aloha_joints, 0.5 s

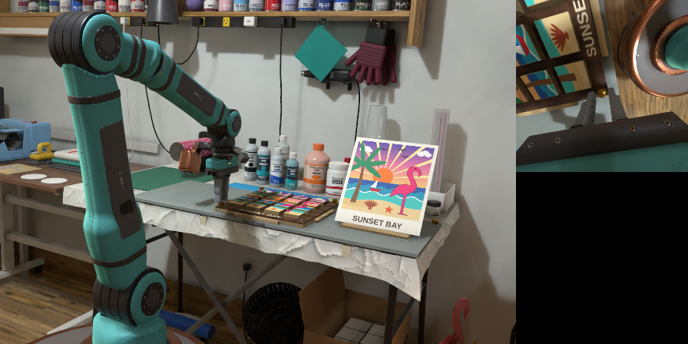R joints -23 -17 132 0 65 -92, 414 153 58, 0 0 -100, -91 -42 0, 24. Camera -438 -1140 440, 59 78 -19, 80 -60 5
[-0.409, -0.298, 2.312, -0.002, 1.128, -1.599, 0.21]

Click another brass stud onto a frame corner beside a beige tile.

[-0.406, -0.287, 2.333, 0.003, 1.094, -1.604, 0.00]
